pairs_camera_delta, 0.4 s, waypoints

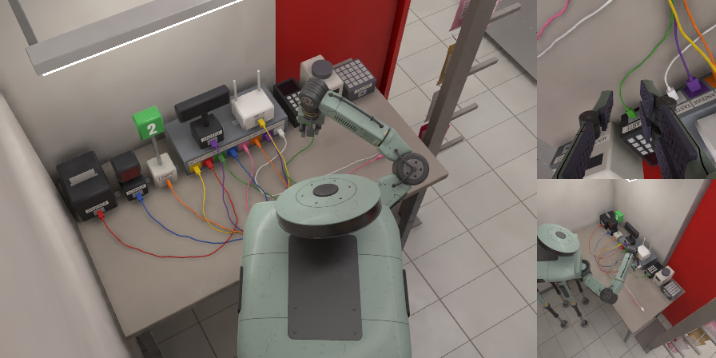R 138 -163 2016, 3 37 93, -100 -7 6, 31. Base. Camera 1771, -1 -54 -84

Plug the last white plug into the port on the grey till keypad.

position x=+127 y=+7 z=+38 rotation rx=+0.2 ry=+13.6 rz=+21.3 | base forward=+0 left=+0 turn_left=+0.0
